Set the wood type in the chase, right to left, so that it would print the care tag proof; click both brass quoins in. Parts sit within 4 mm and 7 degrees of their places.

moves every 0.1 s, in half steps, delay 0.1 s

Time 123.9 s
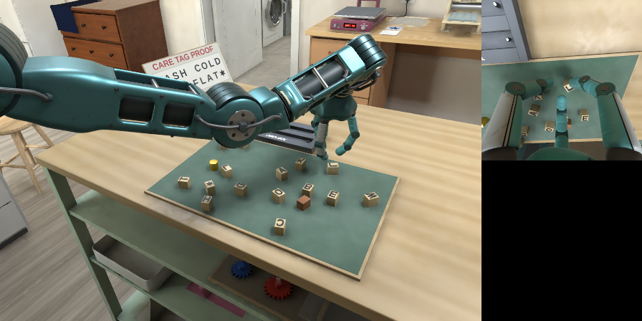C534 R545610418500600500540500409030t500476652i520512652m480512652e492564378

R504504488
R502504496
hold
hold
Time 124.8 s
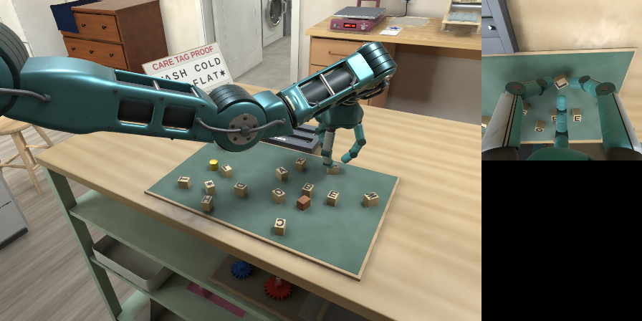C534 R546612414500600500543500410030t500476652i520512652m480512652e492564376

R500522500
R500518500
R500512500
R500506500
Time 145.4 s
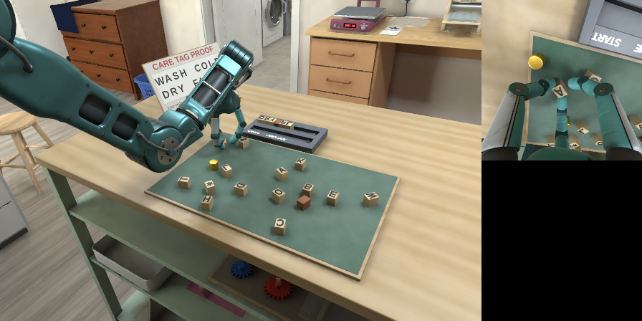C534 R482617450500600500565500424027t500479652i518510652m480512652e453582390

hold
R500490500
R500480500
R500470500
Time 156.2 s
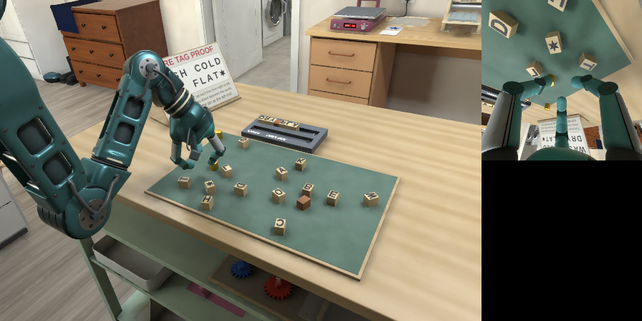C534 R468608415500596529404492528037t500473652i523513652m476514653e424592359

R466506469464438492500
R474506481476454496500
R485508491489472498500
R493508497497484499500
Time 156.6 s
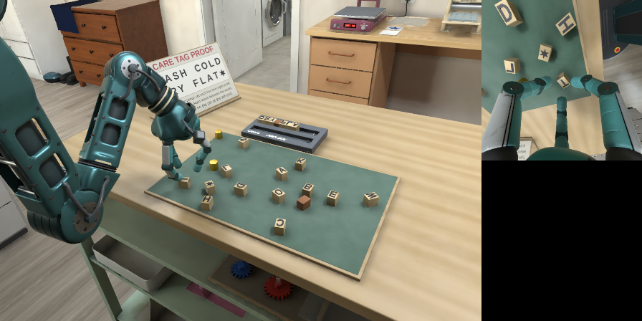C534 R460609408500600501402500482037t500473652i523513652m476514653e422592356

hold
R498502501
R498502501
R500502500
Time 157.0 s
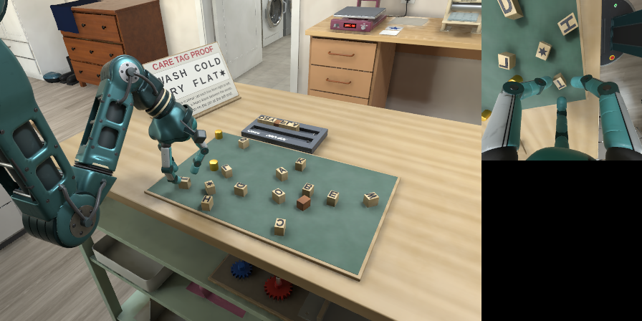C534 R459611408500600500403500475037t500473652i523513652m476514653e421592355

hold
hold
hold
R499508498
R499518498
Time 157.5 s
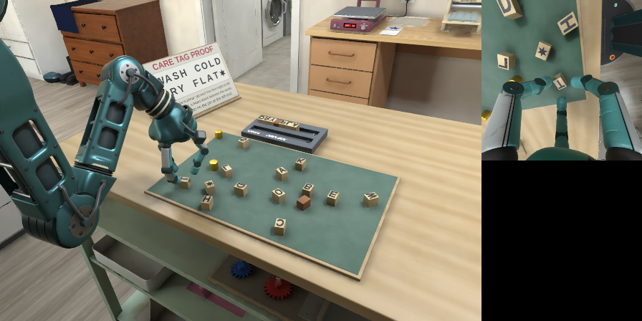C534 R459611408500600500403500475037t500473652i523513652m476514653e421592355

R499522498
R499522498
R500518500
R500512500t500503500i498499501m503498500
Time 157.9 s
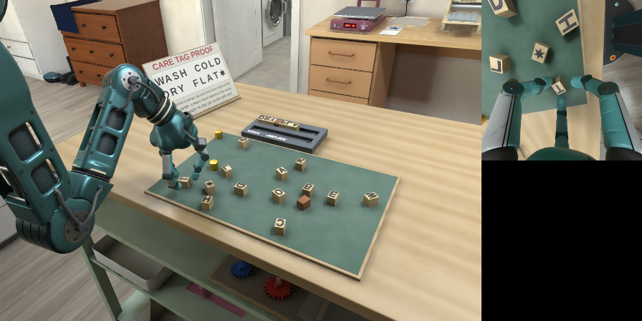C534 R459615407500600500403500475037t500473652i523513652m476514653e419593352

R500506500t500508500i494496501m508495500
Rt500502499i499499499m503499499
Rt500505498i493496497m507496497
R500498500t500505498m506496497
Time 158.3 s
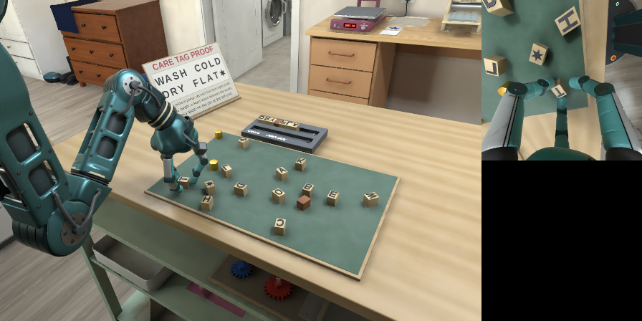C534 R459617407500600500403500475028t500478652i519511653m481511653e419593351

R500490500m505497498
R500480500
R500468500
R501462502
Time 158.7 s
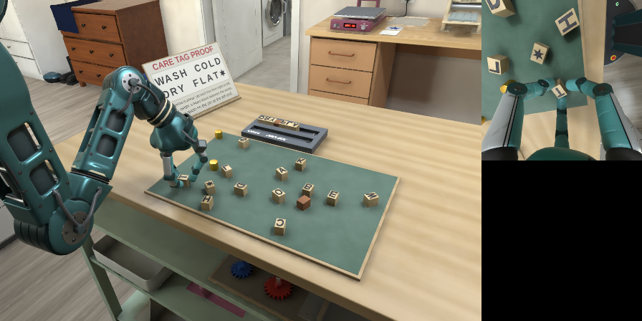C534 R459615407500600500403500475023t500479652i515508650m482511652e419593352

R507468500503510501500
R516476502507524500500
R527482516521544503500
R538484533536564508500
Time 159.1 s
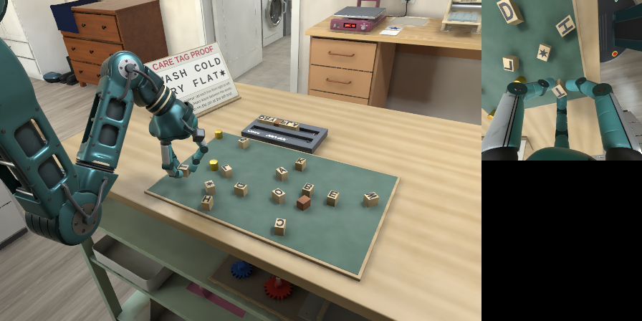C534 R461608407500600503401501483023t500479652i514508650m482511652e422592356

R545490537545576511500
R550494537549582514500
R551496531552584514500
R553494530552584514500
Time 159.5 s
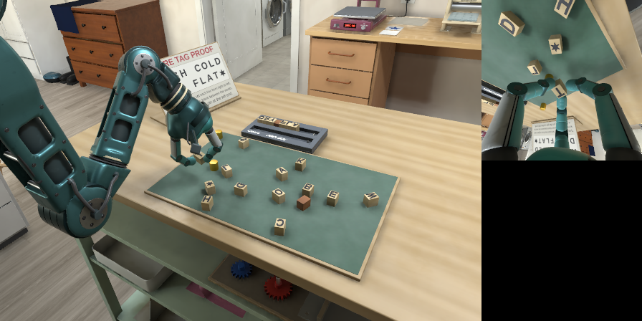C534 R470605416502594534407490535023t500479652i514508650m482511652e425592360

R551490531553582516500
R550488534557582518500
R550488534559582522500
R552488533557582525500
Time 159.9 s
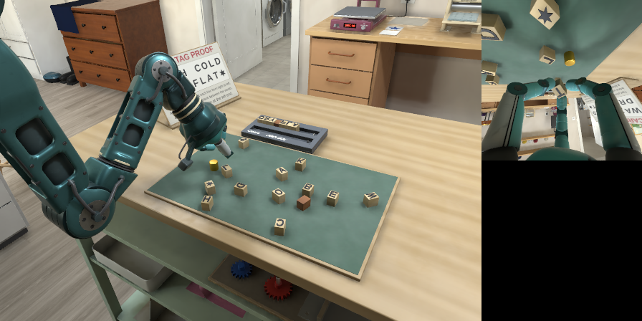C534 R482603424522575562445457572023t500479652i514508650m482511652e426592359

R552486536557582530500
R552484536557582533500
R552484536554582536500
R553484538551582543500
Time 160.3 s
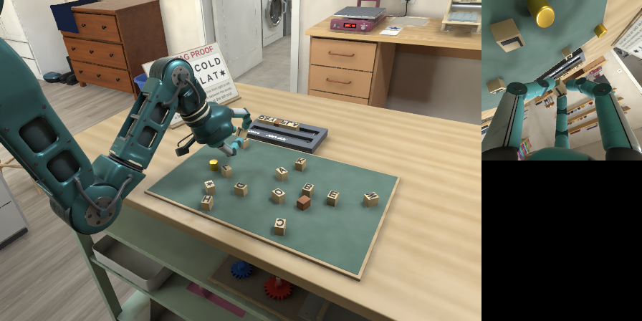C534 R494600431550555568502422562023t500479652i514508650m482511652e429591362

R554484539549582547500
R555484538544584550500
R556484540539584553500
R555482541536582553500
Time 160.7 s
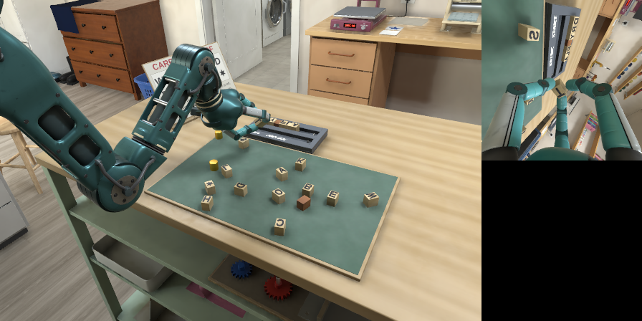C534 R506596439569553549555417512023t500479652i514508650m482511652e439587372

R555482541533582555500
R555480538532582558500
R554480536529582560500
R553482535527584561500
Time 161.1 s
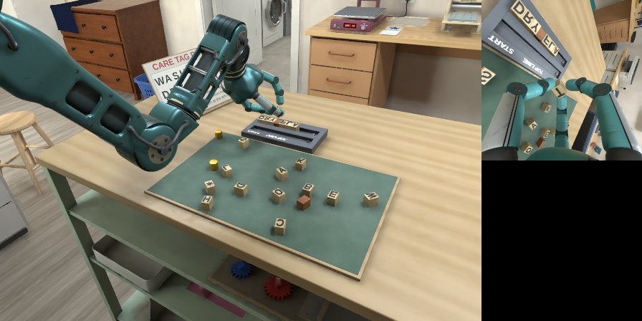C534 R518593448565573522572450453023t500479652i514508650m482511652e454576386

R551482531524584560500
R549482528524582560500
R545480526522580557500
R542482521519574552500
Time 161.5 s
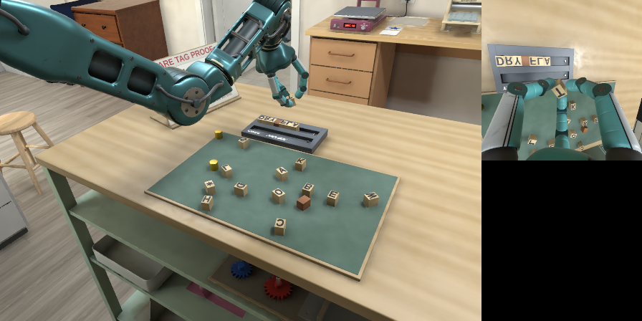C534 R528590454533594505541490409023t500479652i514508650m482511652e470558395

R535486518513558539500
R530490517508538523500
R523496514502520511500
R516500511498508501500
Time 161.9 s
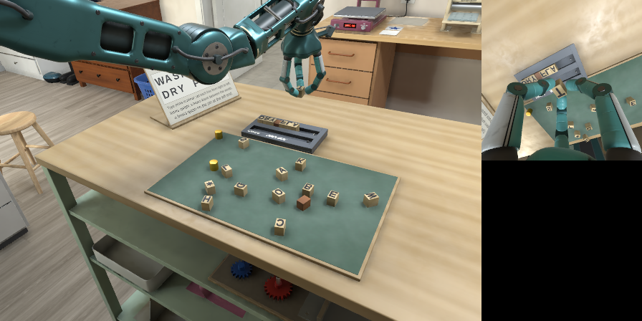C534 R535587459505600506498506400023t500479652i514508650m482511652e480542398

R509502506
hold
R500500500m504497499
hold
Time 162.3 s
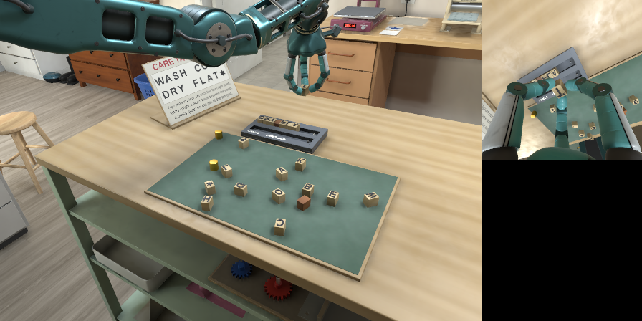C534 R537587460505600505495505400023t500479652i514508650m482511652e482537399

hold
R500508500e500506500
R500524500e502520499
R500540500e500534500
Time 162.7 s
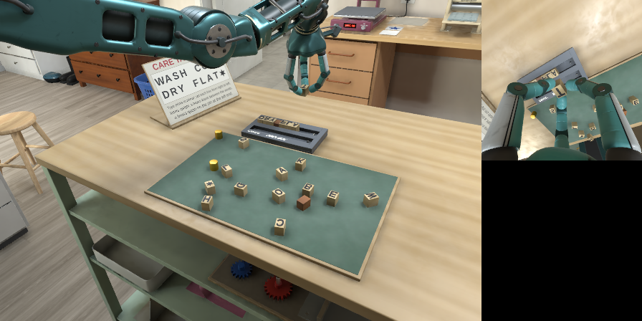C534 R537587460505600505495505400023t500479652i514508650m481511653e482537399

R500548500e500540500
R500544500e500538500
R500536500e500534500
R500530500e503532501
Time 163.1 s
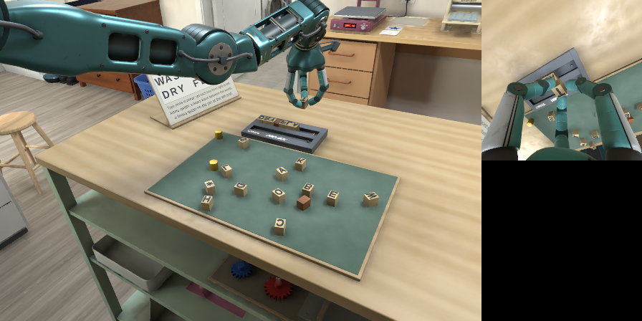C534 R537597460505600505495505400023t500479652i514508650m481511653e481545399

R500530500e503534501
R500536500e500538500
R500538500e500538500
R500536500e500536500
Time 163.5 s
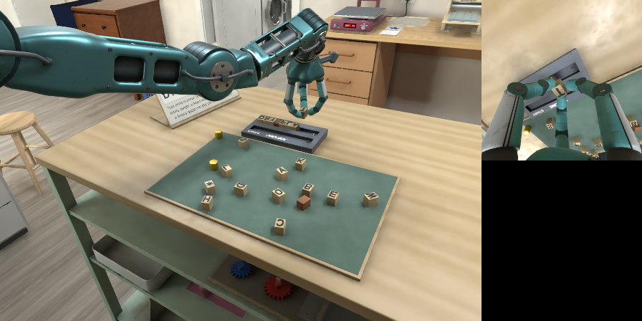C534 R537604460505600505495505400023t500479652i514508650m481511653e482553399

R500528500e503534501
R500516500e503528501
hold
hold
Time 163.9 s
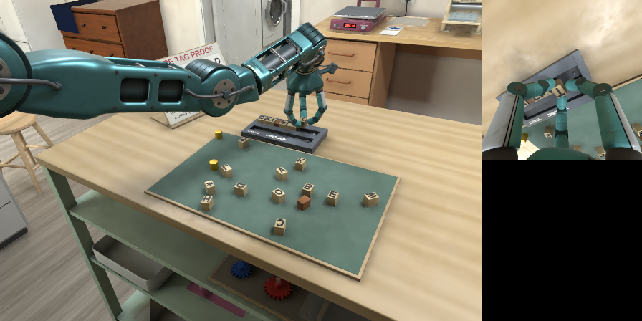C534 R537610460505600505495505400023t500479652i514508650m481511653e482560399

hold
hold
hold
R500502500
R502504499501502502500
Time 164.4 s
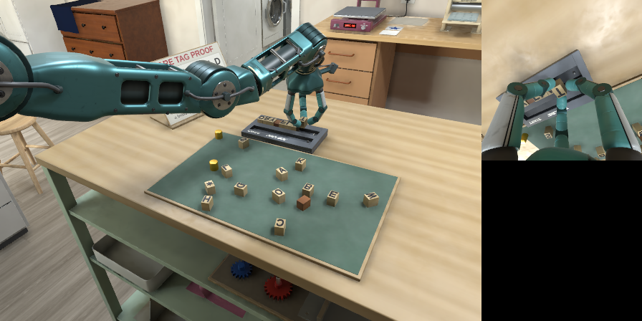C534 R537610460505600505495505400023t500479652i514508650m481511653e482560399

R502506499
R502508499
R502510499
R500512500
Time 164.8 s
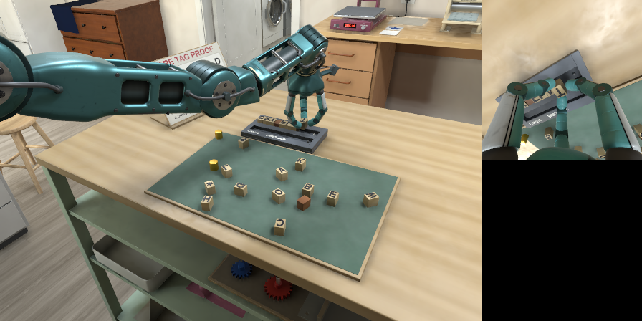C534 R537611460504600506494506400023t500479652i514508650m481511653e482560399

R500512500
R500512500
R500510500
R500508500
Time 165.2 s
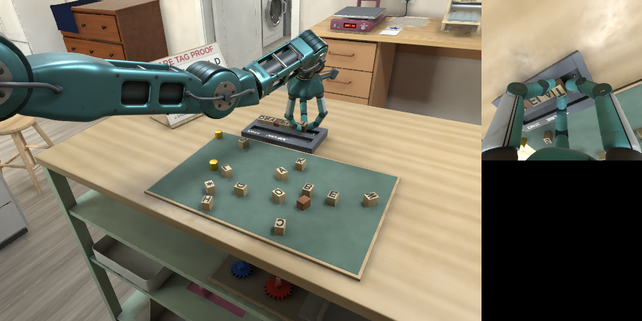C534 R538614460504600505494506400023t500479652i514508650m481511653e482560399

R497506502
R493504504
R492502505
hold
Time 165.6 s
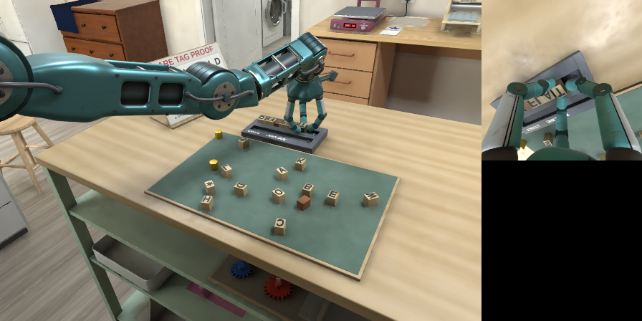C534 R537615461505600506494506400023t500479652i514508650m482511652e481561399

hold
hold
Rt500502499m502498499
Rt500501500m501500500
Rt500499500i501500500m499500500
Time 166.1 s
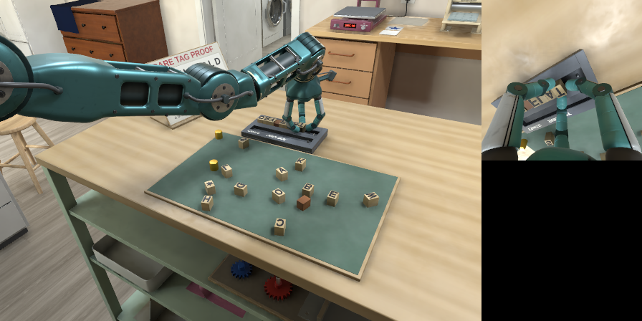C534 R536615461504600505494506400023t500479652i514508650m482511652e481561399

Rt500498500i502501500m498501500
Ri503502500m497502500
Rt500498499i503502500m497502500
Rt500497499i503502500m496503500
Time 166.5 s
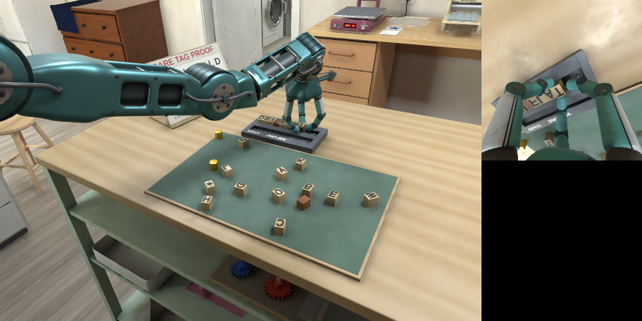C534 R536615461504600505494506400026t500476652i516509650m481511652e481561399

Rt500498500m496503501
Rm496502501
Rm496502501
hold
Rm497502501
hold
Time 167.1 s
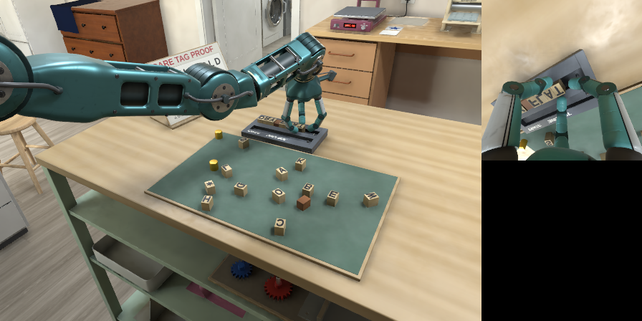C534 R536615461504600505494506400033t500474652i519511650m477513652e481561399

hold
R500500500
R500492500e498492501
R500480500m498501502e498480501
R500466500i502501501m500500501e498466501
R500456500i503502502m501499500e498458501
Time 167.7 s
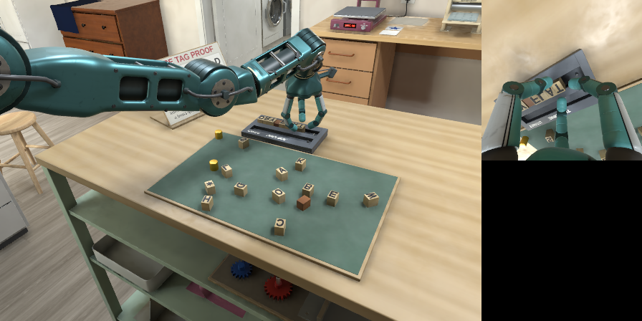C534 R536612461504600505494506400035t500474652i519511650m475515653e481559399

R500448500t500499501i504502502e501456502
R500446500m501499499e501458502
R500452500t500499500e500460500
R500458500e498458501
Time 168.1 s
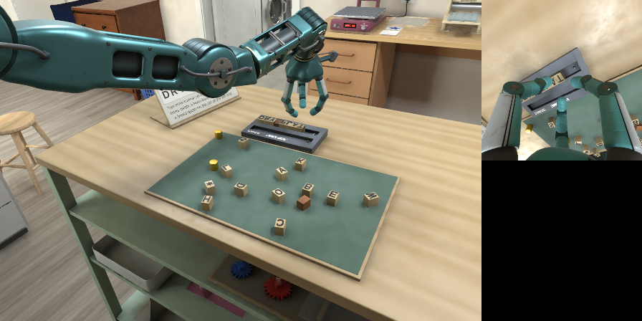C534 R536601461505600506494506400037t500473653i522513652m476514653e481550399

R499460498e498456501
R500458500e498456501
R500458500i501501500e498458501
R498458501e498458501
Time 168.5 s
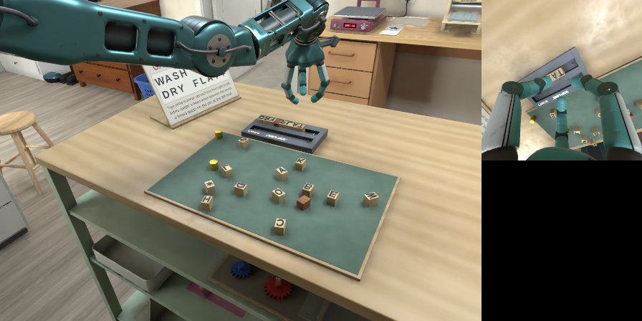C534 R536592461505600505494506400037t500473652i523513652m477514653e481541399

R498458501e498456501
R500456500e500454500
R500456500e500456500
R500456500e500458500
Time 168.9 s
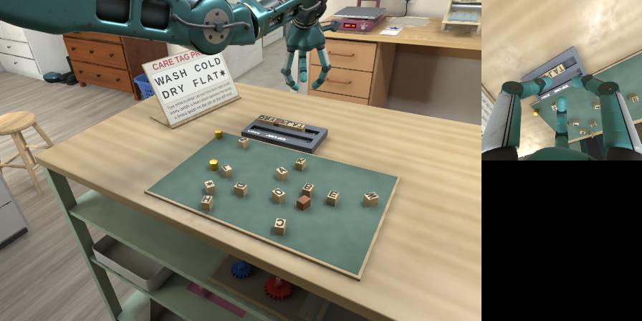C534 R536582461504600505494506400038t500473652i524514652m477514653e481531399

R500460500e500458500
R500458500e500458500
R500460500e500458500
R500468500e500460500
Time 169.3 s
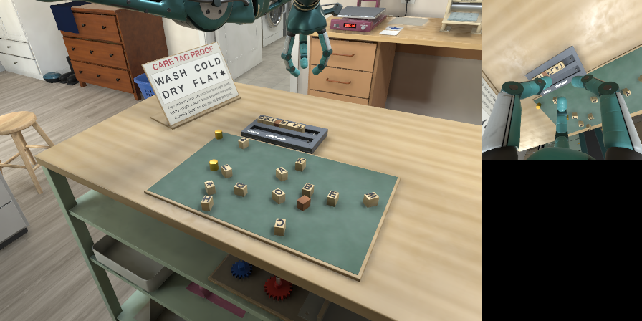C534 R536573461504600506494506400038t500473652i524514652m477514653e481522399

R499480498e500470500
hold
hold
hold
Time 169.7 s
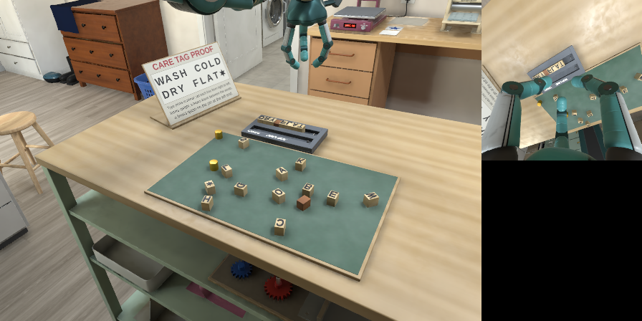C534 R536570461504600505494506400038t500473652i524514652m477514653e481516399

hold
hold
R489502490501488497500
R475506480499472491500
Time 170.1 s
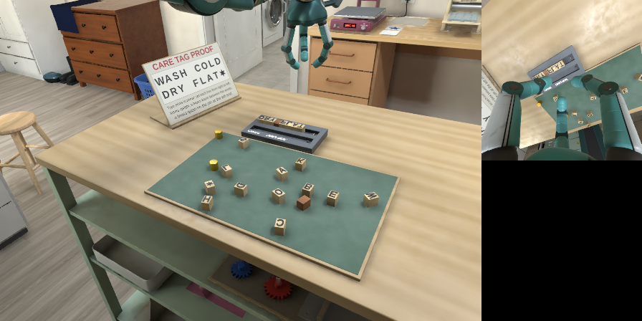C534 R536570461505600506495506400038t500473652i524514652m477514653e481516399

R466520469492448477500
R461530466486426459500
R456536462480412446500
R452538459475404442500
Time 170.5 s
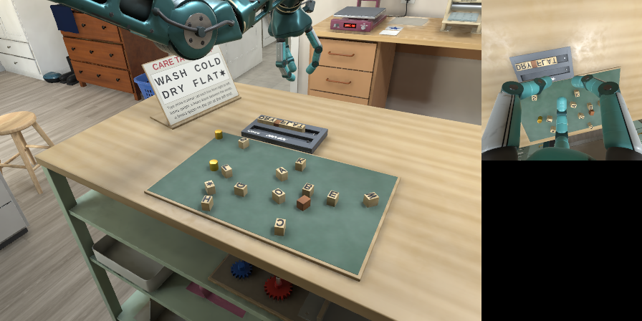C534 R530574454525597505538495408038t500473652i524514652m477514653e474532395

R447538455473402444500
R446538454473404444500
R446540449472406445500
R447540446468408447500
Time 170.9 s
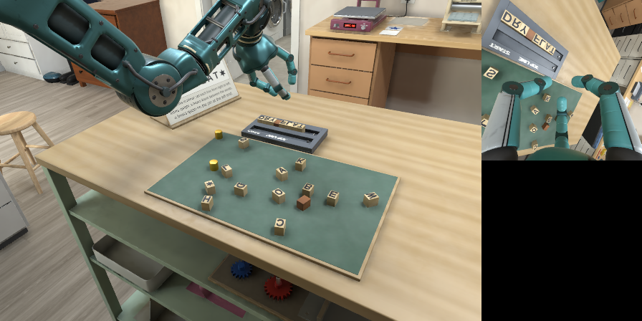C534 R519582445557580519578454457038t500473652i524514652m477514653e458552386

R445538447464408452500
R445538447461408454500
R446536449457408456500
R446536449454406461500
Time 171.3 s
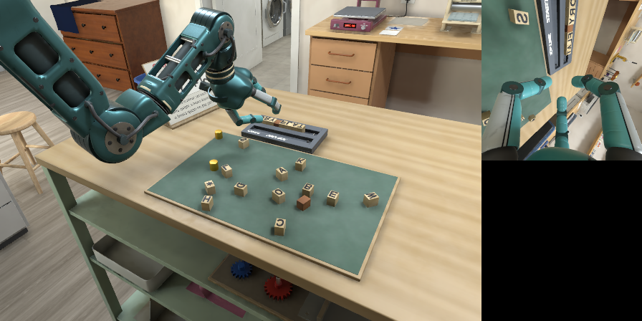C534 R508590434562565543561425525038t500473652i524514652m477514653e442564372

R446534449446406468500
R447534451442408473500
R448534453439410482500
R447534455436412489500
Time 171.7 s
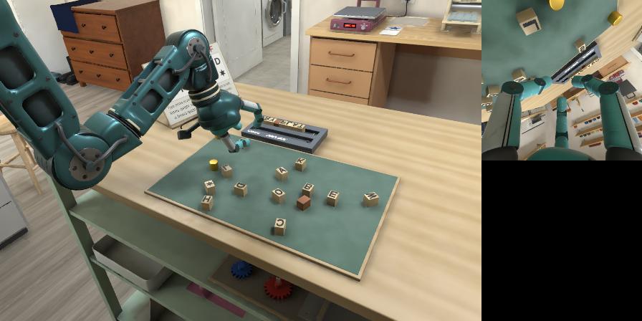C534 R495597423543573553506439579038t500473652i524514652m476514653e431569362

R446534454434412497500
R443534449434416504500
R443532444434422509500
R445528445439428513500
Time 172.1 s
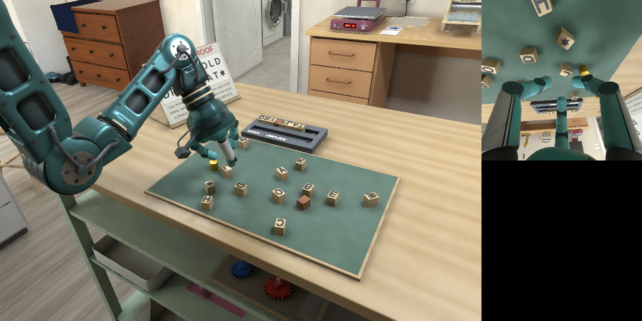C534 R483605411514594530450481584038t500473652i524514652m476514653e427569360

R459520458454446513500
R474514474468464509500
R486510490482482505500
R494508499492496503500
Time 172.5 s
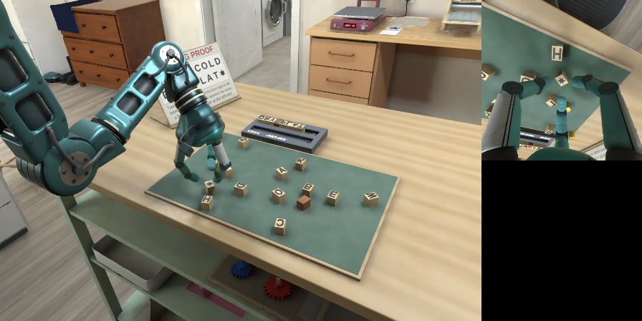C534 R474609402501600502423500564038t500473652i524514652m476514653e425570360

R498506501
R500504500
R500502500
hold
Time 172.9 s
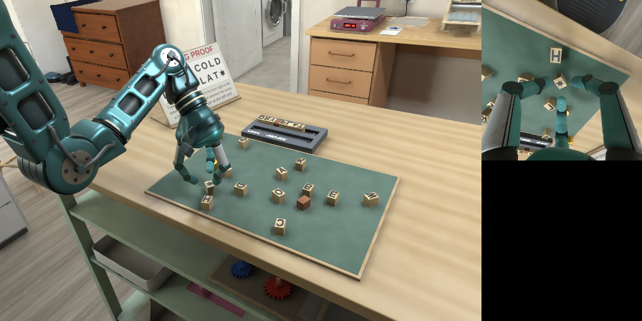C534 R474611402500600500423500564038t500473652i524514652m476514653e425570360

hold
R498510501
R497520499
R497522499498500501500
R499520498
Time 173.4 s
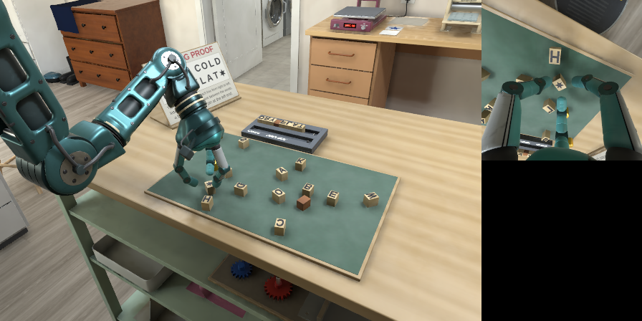C534 R474613402500600500423500564038t500473652i524514652m476514653e425570360

R500516500
R500512500t500502500i498499500m503499500
R500506500t500508500i493496500m507496500
Rt500504500i497498500m502499500
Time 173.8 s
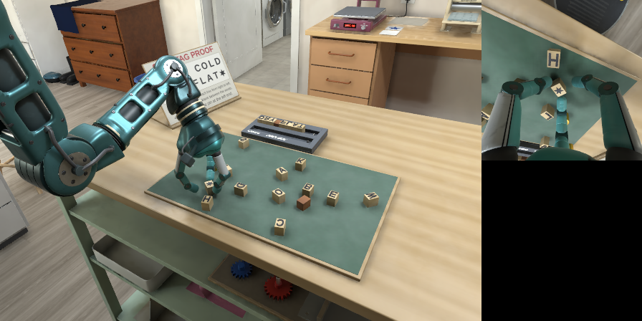C534 R474616402500600500423500564037t500473652i524514652m477513653e425570359

Rt500504499i494497498m506497498
R500500500t500503498i495497497m506496497
Rt500504498i495497498
Rt500504499
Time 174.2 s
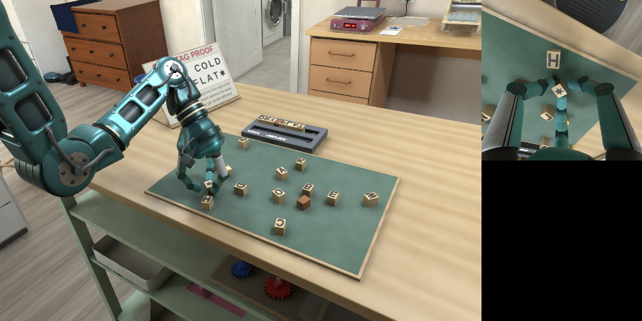C534 R473617402500600500423500564025t500478652i517510651m482511652e425570359

R500490500
R500480500
R500470500m504497499
R500464500502502499500
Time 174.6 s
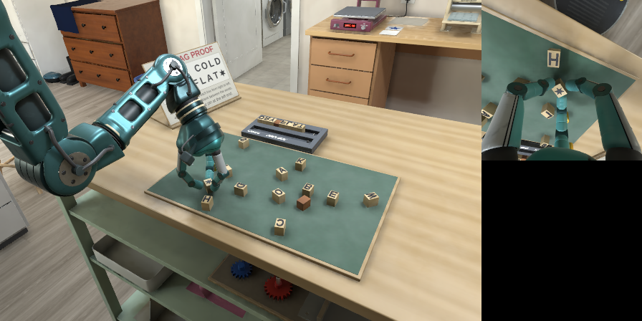C534 R473615402500600500423500564023t500478652i514508650m482510652e425570359

R504468500509506496500
R512476504519514493500
R528476522537534488500
R545470545554556484500
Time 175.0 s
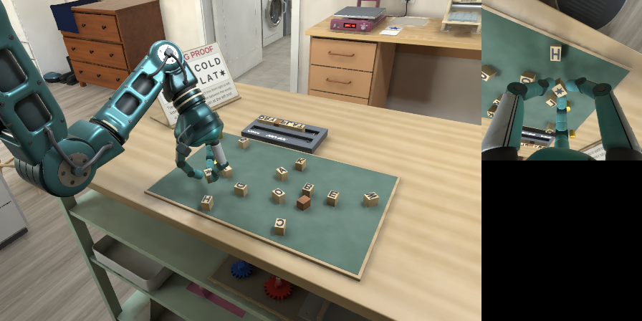C534 R475608403503600507427497568023t500478652i514508650m482511652e425570359

R556464554564574485500
R561460554569582489500
R560456549571588495500
R556456547570590502500
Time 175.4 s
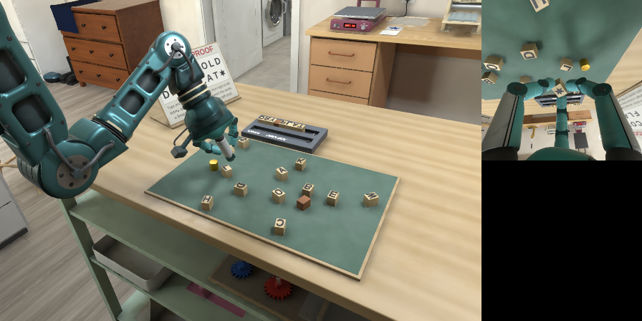C534 R487600414527586543466467588023t500478652i514508650m482511652e426570359

R558456546569592511500
R558456546567592516500
R559454548563594524500
R560454549559592533500
